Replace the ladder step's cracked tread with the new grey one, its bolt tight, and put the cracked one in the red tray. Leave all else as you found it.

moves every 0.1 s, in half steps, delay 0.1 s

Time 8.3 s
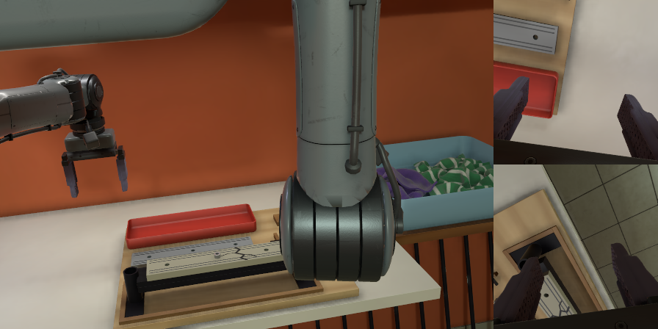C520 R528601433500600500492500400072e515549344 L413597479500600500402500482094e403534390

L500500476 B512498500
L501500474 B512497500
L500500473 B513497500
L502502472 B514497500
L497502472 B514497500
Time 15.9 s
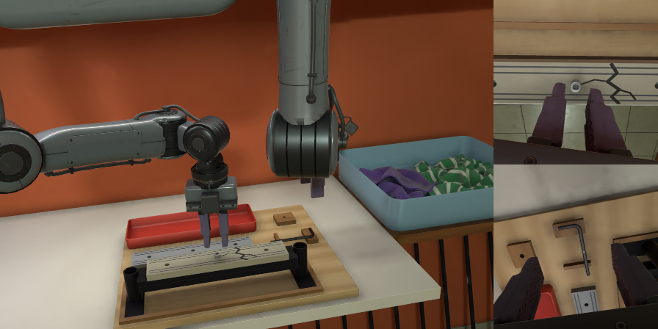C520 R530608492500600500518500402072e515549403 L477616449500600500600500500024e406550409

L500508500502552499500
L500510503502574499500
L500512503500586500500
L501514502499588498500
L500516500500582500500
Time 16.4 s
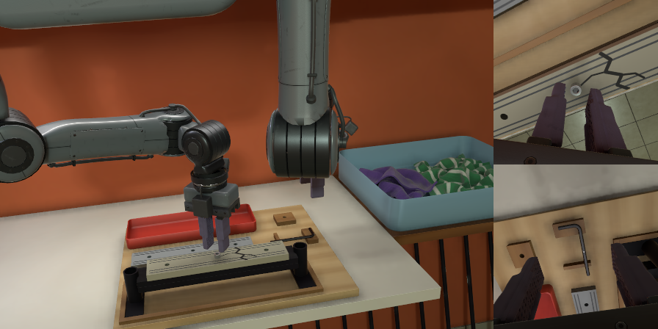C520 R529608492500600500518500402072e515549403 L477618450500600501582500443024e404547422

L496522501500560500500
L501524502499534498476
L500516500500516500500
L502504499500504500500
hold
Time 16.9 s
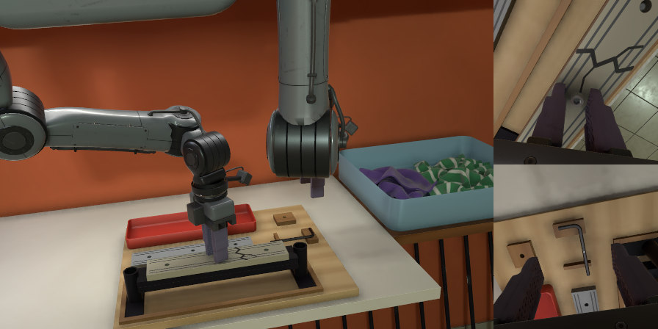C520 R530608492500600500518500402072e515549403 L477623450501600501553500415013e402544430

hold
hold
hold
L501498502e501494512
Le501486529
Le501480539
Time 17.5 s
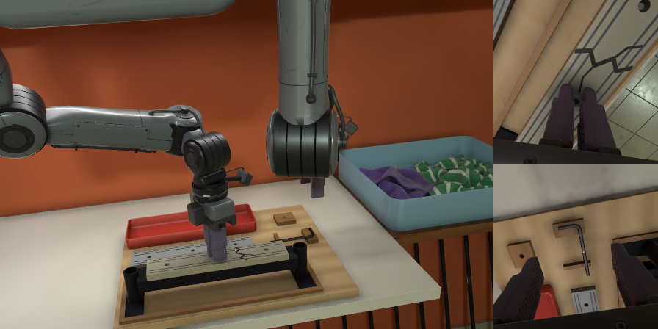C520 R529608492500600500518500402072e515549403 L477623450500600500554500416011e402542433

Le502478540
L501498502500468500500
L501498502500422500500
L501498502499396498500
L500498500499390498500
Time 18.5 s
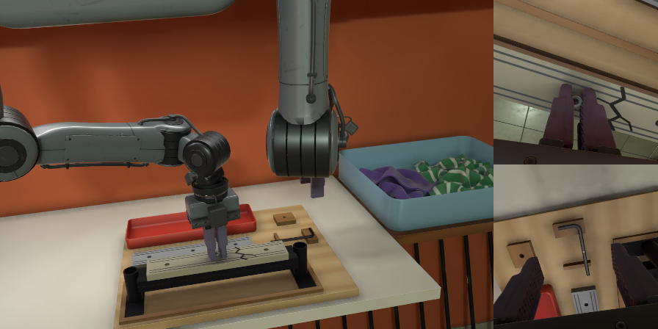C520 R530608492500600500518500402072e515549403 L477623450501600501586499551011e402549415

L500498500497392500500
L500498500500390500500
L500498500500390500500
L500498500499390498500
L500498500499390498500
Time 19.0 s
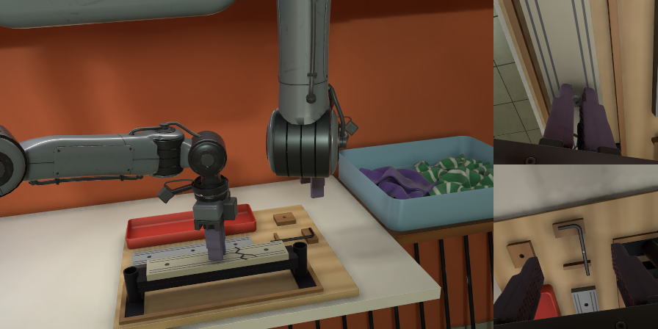C520 R530608492500600500518500402072e515549403 L477623450500600501498499600011e402550404

L500498500499392498500
L500498500497392500500
L500498500497390500500
L500498500499390498500
L500498500500392500500
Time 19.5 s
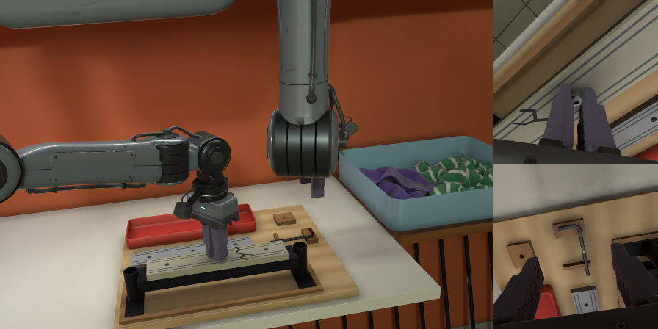C520 R530608492500600500518500402072e515549403 L477623450500600500412500548011e403551399

L500498500499392498500
L500498500499392498500
L500498500499392498500
L500498500499390498500
L500498500497390500500
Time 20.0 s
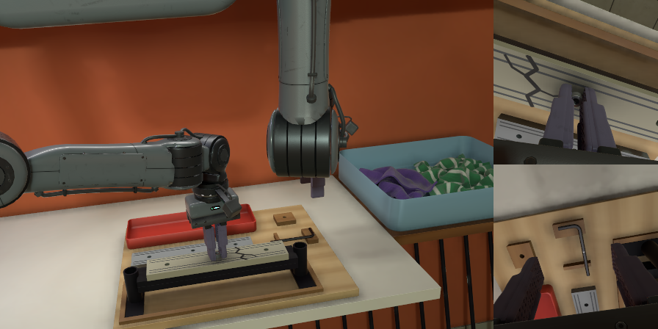C520 R530608492500600500518500402072e515549403 L477623450501600501414501448011e409550396

L500498500497392500500e531496492
L500498500499392498500
L500498500500390500500
L500498500500392500500e525494494
L500498500500392500500e506498498
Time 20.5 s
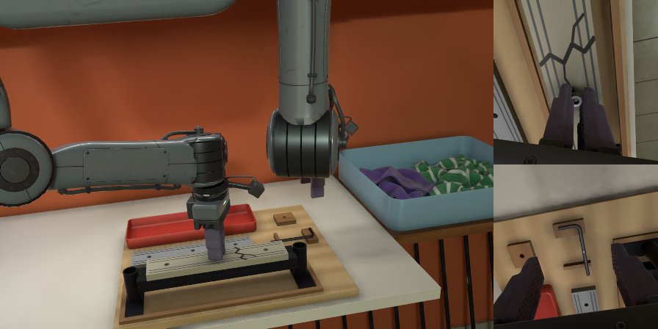C520 R530608492500600500518500402072e515549403 L476623450500600500502500400011e418548393

L500498500499392498500e500500500
L500498500499390498500e498500501
L500498500497392500511e500500503
L500498500498424501500e500500503
L500498500500468500500
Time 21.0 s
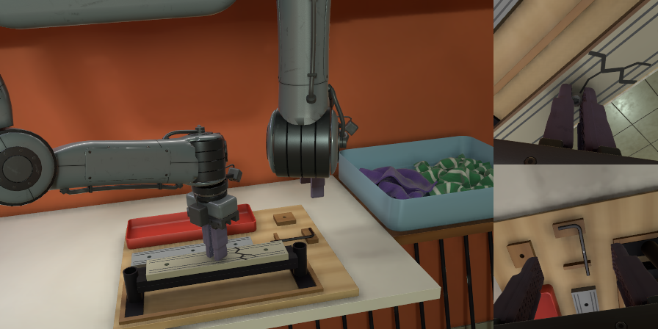C520 R530608492500600500518500402072e515549403 L477623450500600500582500442014e418548393

hold
hold
hold
L500502500500546500500
L500502500500590500500
L498500501500604500500
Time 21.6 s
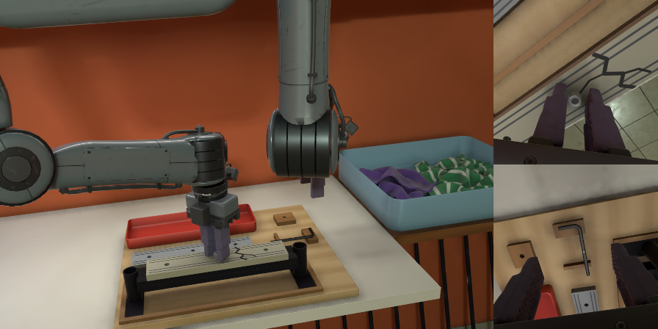C520 R530608492500600500518500402072e515549403 L477623450501600500575499434022e417549393

L501498502500606500500
L502500499502606499500
L500502500502604499500
L500502500500604500500
L501500502500604500500
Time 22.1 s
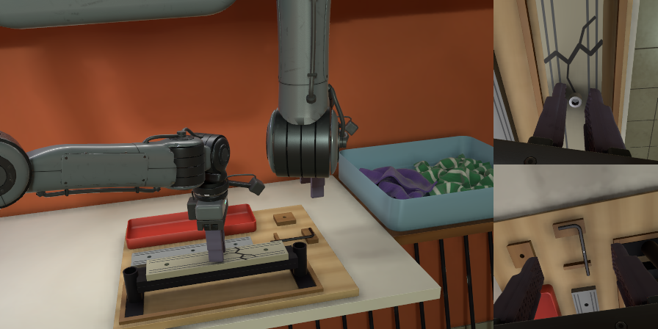C520 R529608492500600500518500402072e515549403 L477623450500600500474500403022e407550397

L500500500500604500500
L497500500500606500500
L500500500499606498500
L500500500500604500500
L500500500500604500500e489500523
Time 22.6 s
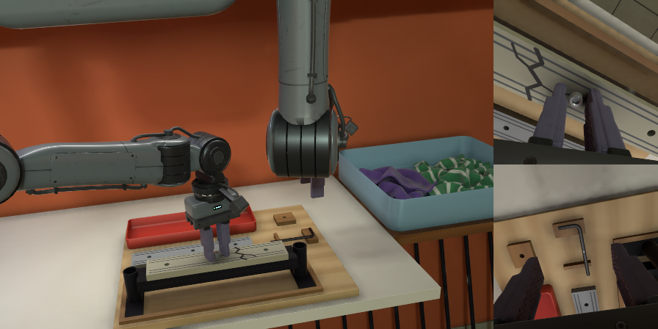C520 R529608492500600500518500402072e515549403 L477623450501600500404501471022e403551400

L500500500500604500500
L500500500500606500500
L502500499500606500500
L501500502500604500500
L501500502500604500500
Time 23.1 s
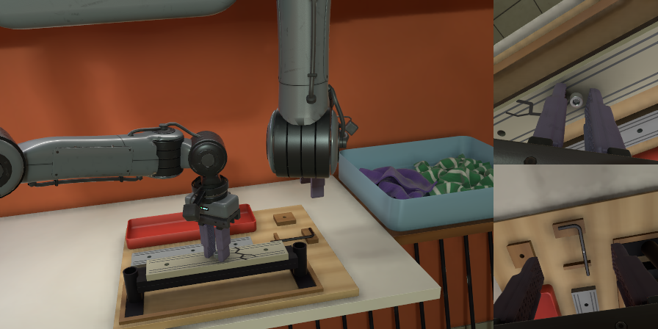C520 R530608492500600500518500402072e515549403 L477623450501600501425500566022e402550408

L500502500500606500500
L502502499500606500500
L500500500500604500500
L500500500498604501500e504484559
L500500500501604502500
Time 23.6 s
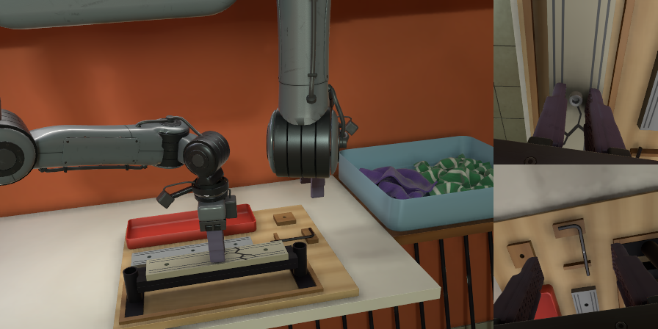C520 R530608492500600500518500402072e515549403 L477623450501600500516499599022e402547421

L501500502501604502500
L499502498500604500500
L500500500500604500500
L498500501500606500500
L501502502500606500500
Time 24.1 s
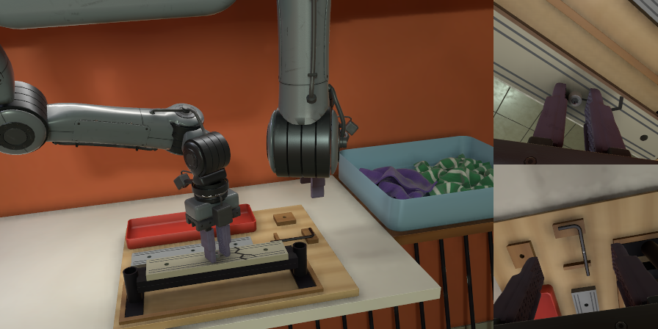C520 R530608492500600500518500402072e515549403 L477623450501600501592499539022e402540438

L500502500500604500500
L498502501501604502500
L498502504501606502500
L498502504500598500478
L500502503499560498500
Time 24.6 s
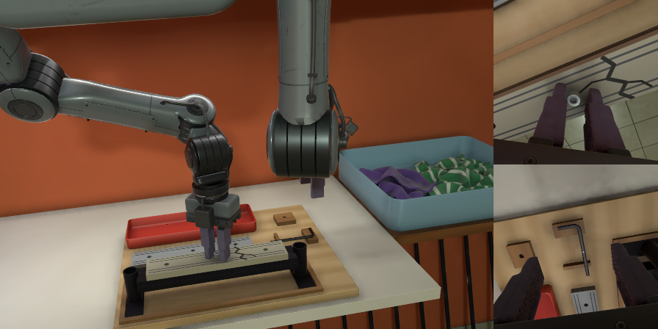C520 R530608492500600500518500402072e515549403 L477623450500600500583500444023e406530451

hold
L499502498500502500500
hold
L502502499
L502502499500492500500
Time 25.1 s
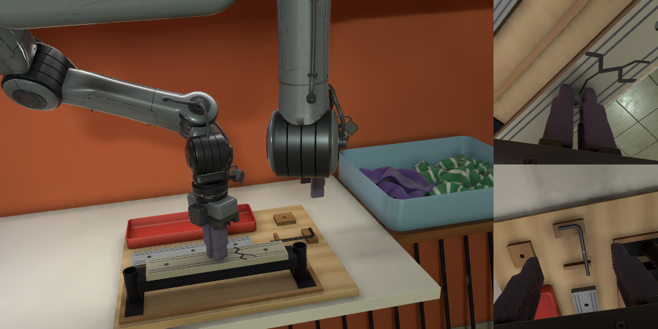C520 R530608492500600500518500402072e515549403 L476623450500600500571500430012e406529452

L502502499500454500500e491522477
L502502499499412498500
L502502499499394498500
L502502499499392498500
L502502499500390500500
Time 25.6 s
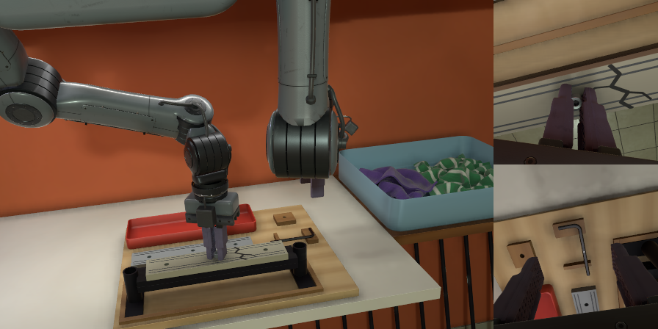C520 R529608492500600500518500402072e515550403 L476623450500600500600500494012e403537443

L503502498499390498500
L503502498499390498500
L504502499499390498500
L504502499499390498500
L504502499499390498500
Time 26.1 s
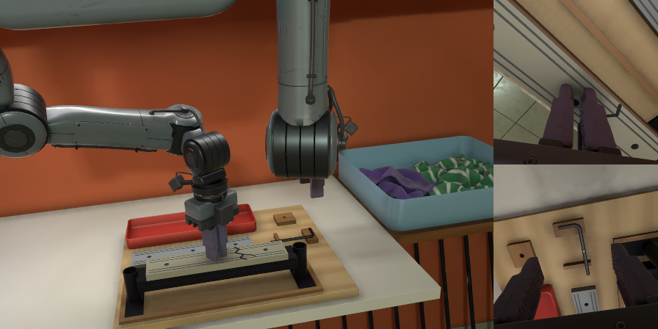C520 R529608492500600500518500402072e515550403 L476623450500600500566500575012e402543432

L504502499499390498500
L504502499499390498500
L504502499499390498500
L503502500499390498500
L503502500499390498500
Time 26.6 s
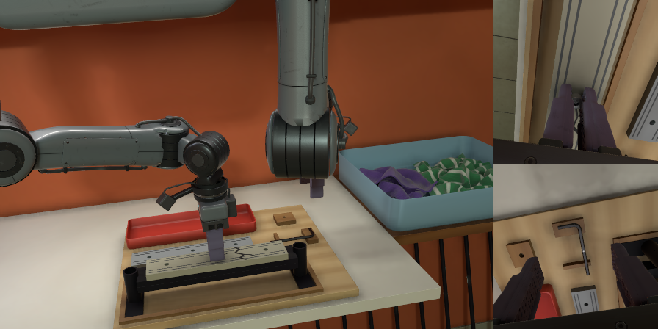C520 R529608492500600500518500402072e515550403 L476623450500600500462500592012e402549412

L503502500499390498500
L503502500499390498500
L503502500499390498500
L503502500499390498500
L501502502499390498500
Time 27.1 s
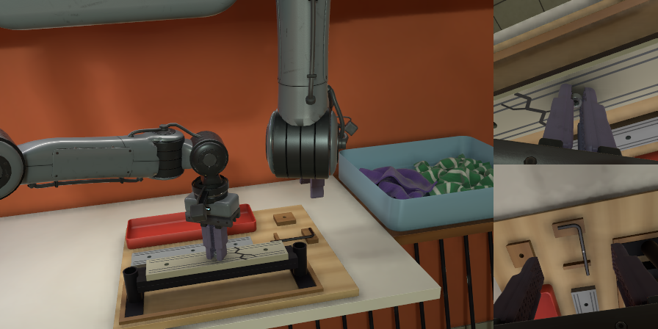C520 R529608492500600500518500402072e515550403 L476623450500600500401500517012e402551403

L501502502500390497500
R501500502 L501502502500390497500
L501502502499390498500
L501502502499390498500
L501502502499390498500
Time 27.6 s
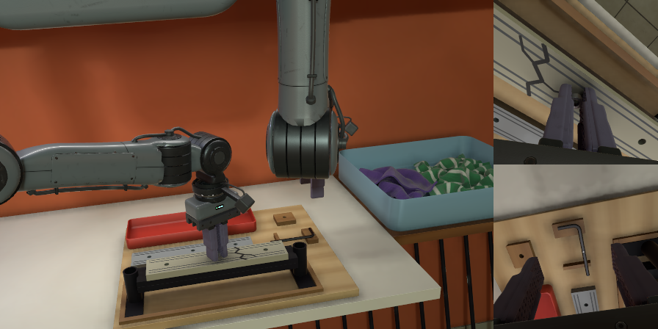C520 R529608492500600500518500402072e515550403 L477623450500600500434500425012e404551399

L501502502499390498500
L500502500499390498500
L500502500499390498500
L500502500499390498500e526494488
L500502500499390498500
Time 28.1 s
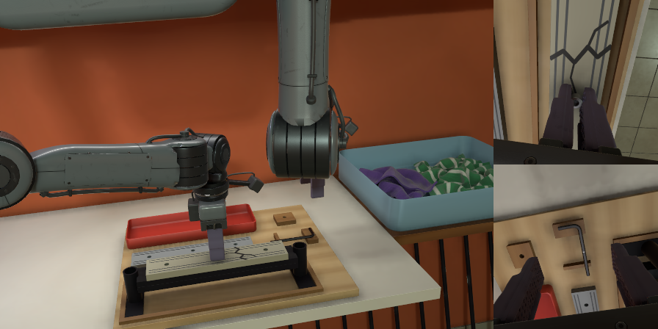C520 R530608492500600500518500402072e515550403 L477623450500600500528500404012e411550396

L500502500499390498500
L500502500500396500510
L499502498500434500500
L499502498499474498500
hold
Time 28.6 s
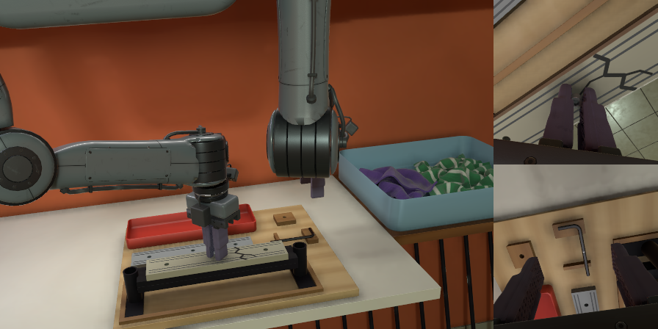C520 R530608492500600500518500402072e515549403 L476623450500600500583500444022e419548393

L500500497
hold
L502500499500500500500
hold
L500500500
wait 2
L498500501500516500500
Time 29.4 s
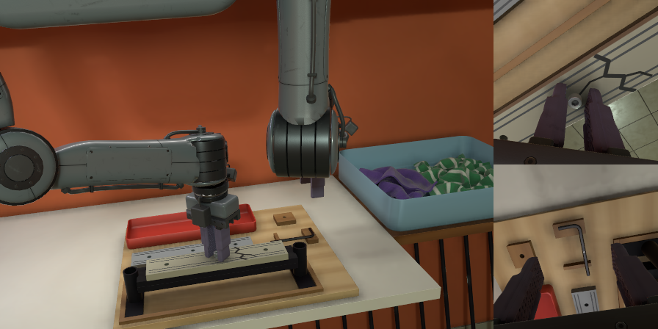C520 R530608492500600500518500402072e515549403 L477623450501600500583500445022e419548393

L498500501500536500500
L497500500500566500500
L499500498500590500500
L500500500500600500500
L500500500500604500500
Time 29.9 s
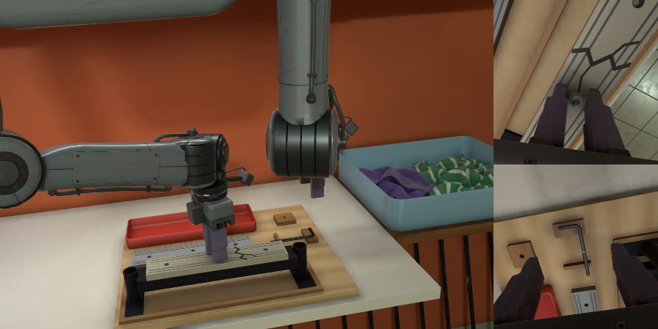C520 R529608492500600500518500402072e515549403 L476623450500600500531500405022e412550395

L500500500502604499500
L500500500502602499500
L500500500500602500500
L501500502499602498500
L498500501499602498500
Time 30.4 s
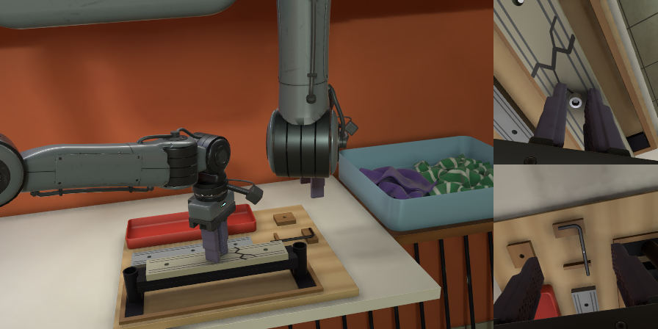C520 R530608492500600500518500402072e515549403 L477623450500600501445501416022e406550397

L500500500500602500500
L502500499500602500500
L500500500500602500500e488500521
L500500500500602500500
L498500501500602500500
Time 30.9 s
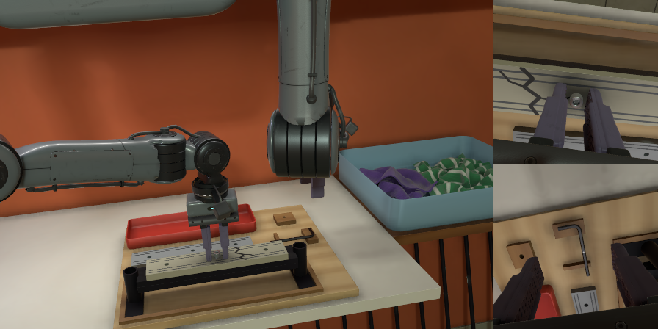C520 R529608492500600500518500402072e515549403 L476623450500600500400500509022e402551403

L502500499500602500500
L500502500500604500500
L501500502500604500500
L500500500500602500500
L500500500500602500500
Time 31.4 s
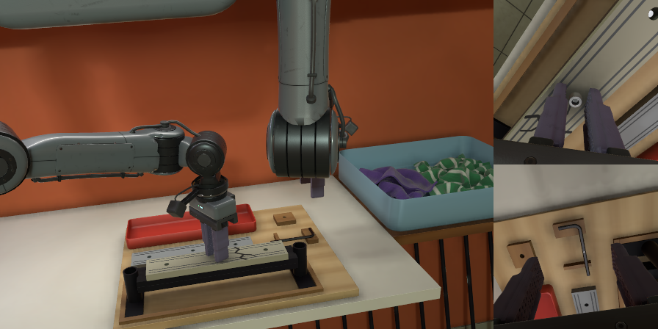C520 R530608492500600500518500402072e515549403 L476623450500600501453500588022e402550410

L502500499500602500500
L502500499500602500500e504486556
L500500500500602500500
L500500503500602500500
L500500500500602500500
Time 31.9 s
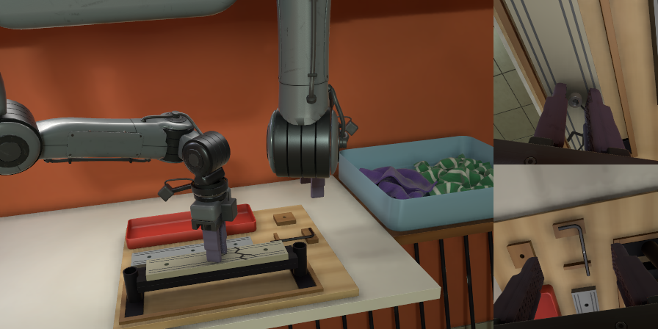C520 R530608492500600500518500402072e515549403 L477623450501600501548499588022e402546425

L500500500500602500500
L500498500500602500500
L500498500501602502500
L500500500501602502500
L500502500500602500500
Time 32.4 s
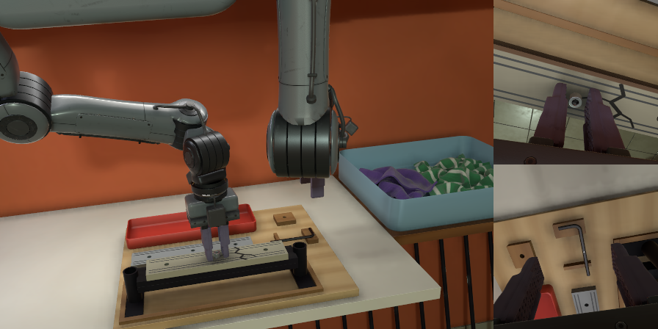C520 R530608492500600500518500402072e515549403 L476623450500600501600499508022e403538441

L501500502500602500500
L502498499500602500500
L500500500500596500500
L500500500500560500500
hold
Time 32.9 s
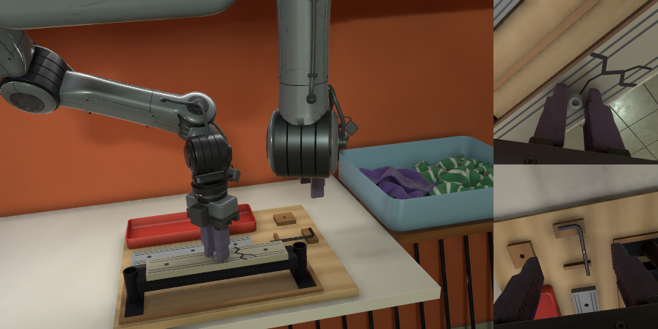C520 R530608492500600500518500402072e515549403 L476623450501600500572500431022e405530452

hold
L500500500500500500478
L500500500
hold
hold
hold
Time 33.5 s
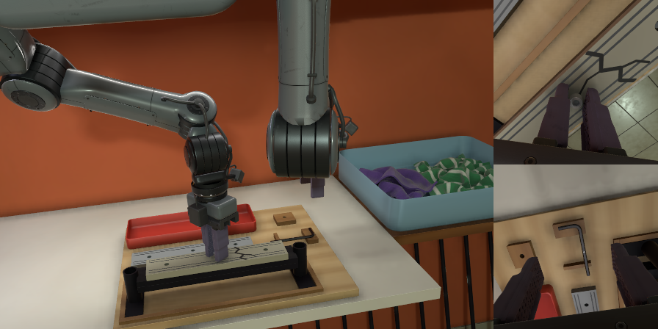C520 R530608492500600500518500402072e515549403 L476623450501600500571500430012e405530452

hold
L500500500500492500500
L500500500500454500500e493520478
L500500500499416498500
L500500500499398498500
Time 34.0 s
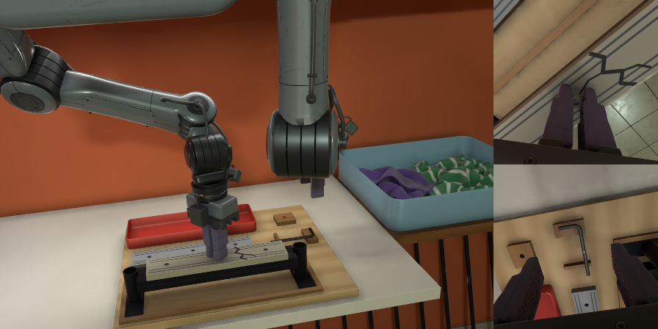C520 R530608492500600500518500402072e515550403 L476623450501600501586500449012e404533448

L500500500497394500500
L500500500497394500500
L500500500499394498500
L502500499500394500500
L502500499498394501500
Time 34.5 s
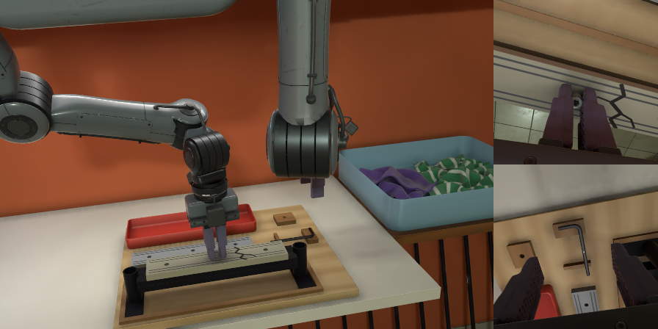C520 R530608492500600500518500402072e515550403 L476623450501600500589499546012e402542434

L503500500499394498500
L503500500499396498500
L503500500499396498500
L503500500499394498500
L501500502499394498500
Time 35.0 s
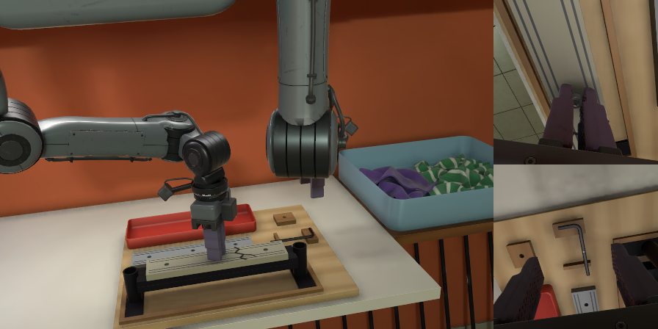C520 R529608492500600500518500402072e515550403 L476623450500600500519500598012e402547421

L501500502499394498500
L501500502499394498500
L501500502499396498500
L501500502499396498500
L501500502497394500500
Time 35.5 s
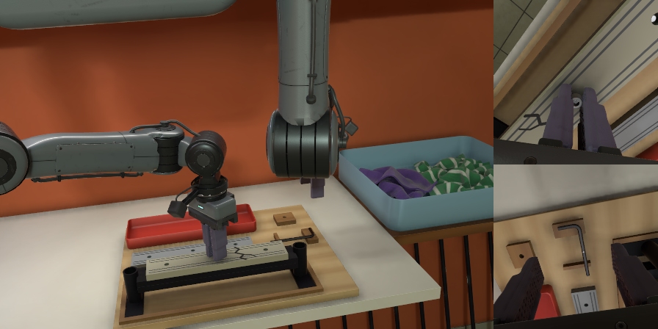C520 R529608492500600500518500402072e515550403 L476623450501600501420500560012e401550406

L501500502499394498500
L501500502500396500500
L501500502499396498500
L500500503499394498500
L500500503500396500500
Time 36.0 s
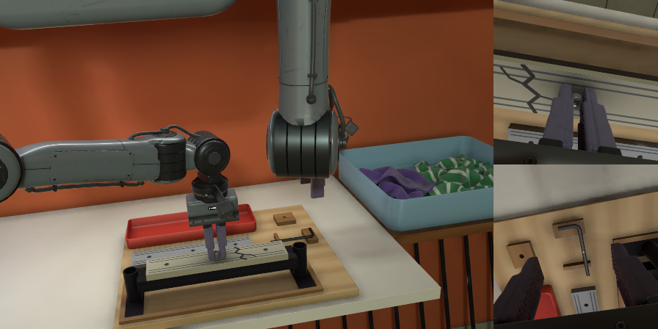C520 R530608492500600500518500402072e515550403 L476623450501600500407500464012e403551399

L500500503500396500500
L500500503500394500500
L498500501500394500500
L498500501500394500500
L498500501500396500500e520498493
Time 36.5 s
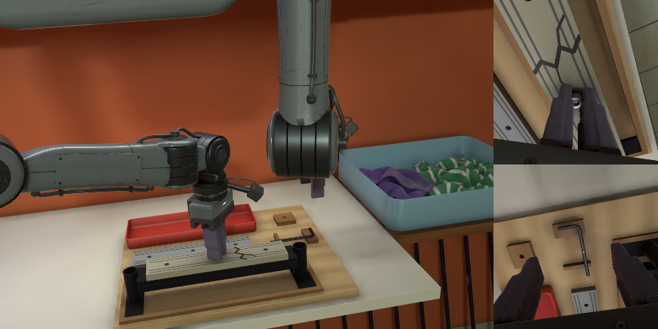C520 R530608492500600500518500402072e515550403 L477623450501600500481500402012e408550396

L498500501499396498500
L498500501499394498500
L498500501498394501500
L500500500498402501510e534492492
L500500500500440500500
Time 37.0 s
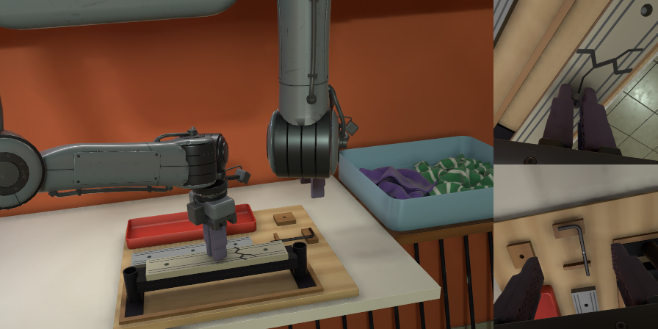C520 R530608492500600500518500402072e515549403 L477623450500600500573500431012e416549394

L500500500500480500500
hold
hold
hold
L500500500500546500500
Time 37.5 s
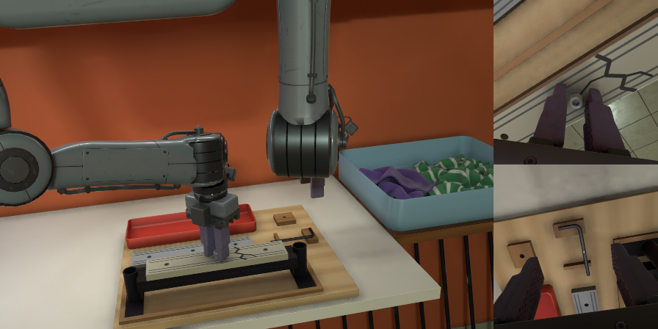C520 R530608492500600500518500402072e515549403 L476623450500600500584500445022e417549393

L500500500500590500500
L498500501500604500500
L500500500500604500500
L500498500500604500500
L500500500499604498500
